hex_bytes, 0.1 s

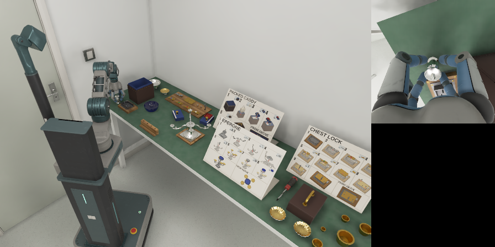R -551 1158 1814, 0 100 0, 97 0 -26, 44, tips 0 -31 157, 32 0 157, 0 32 157, -32 0 157. Base. Camera 2001, 0 62 79, 100 0 0

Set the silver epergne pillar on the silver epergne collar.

800800800800800800C7480080F8007F18008008007EF80080F800800800800800
